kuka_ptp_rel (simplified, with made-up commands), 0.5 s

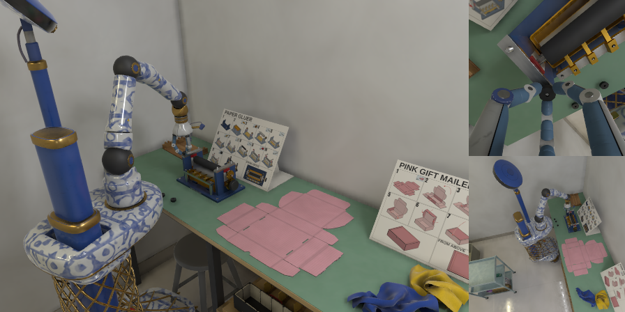R joints -19 22 -17 112 9 47 169, 476 35 152, 0 0 -100, -99 -13 0, 20, tips 0 -17 147, 16 9 147, -16 10 147. Torso joints 519. Base. Camera -823 -1084 915, 76 49 -43, 52 -85 -6

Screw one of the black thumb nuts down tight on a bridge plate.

PTP_REL {A1 6.39, A2 -0.34, A3 7.89, A4 -0.34, A5 -4.50, A6 0.11, A7 -36.26}
GRIP(30.2)
SET_thumb({thumb_x 0.0, thumb_y -10.2, thumb_z 1.5})
SET_index({index_x 9.3, index_y 5.0, index_z 1.3})
SET_middle({middle_x -9.6, middle_y 4.8, middle_z 1.5})
